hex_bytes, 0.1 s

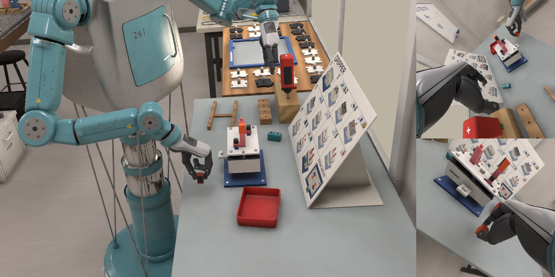R -88 742 1059, 0 100 0, 100 0 -6, 2, tips 15 35 124, 16 62 125, 7 44 65. L 146 580 1407, 0 100 0, -14 0 99, 37, tips 15 -11 124, 15 -82 126, 6 -44 75. Base. Camera 1599, -4 51 86, 100 9 0

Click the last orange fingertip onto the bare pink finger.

89983C7517FB80E801FFF80080080080080080080180D7F78008008008008008009D3800800800800800800800800800800800800
